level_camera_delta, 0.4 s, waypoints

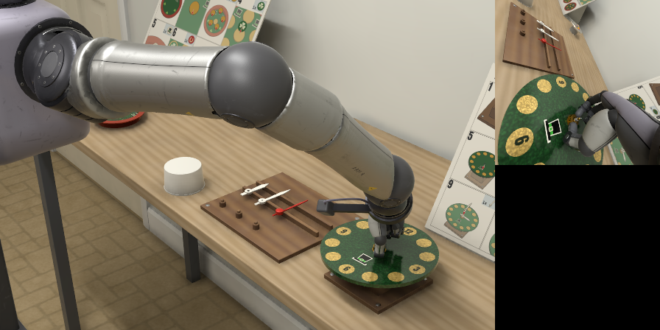R 179 689 1011, 0 100 0, 26 0 97, 6, tips 15 26 90, 15 51 91, 6 37 57, -8 34 52. Base. Camera 747, -2 47 88, 100 4 0

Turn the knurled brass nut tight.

R500501500500516500494t502512495i503487493m500500496r500500497 B500500500
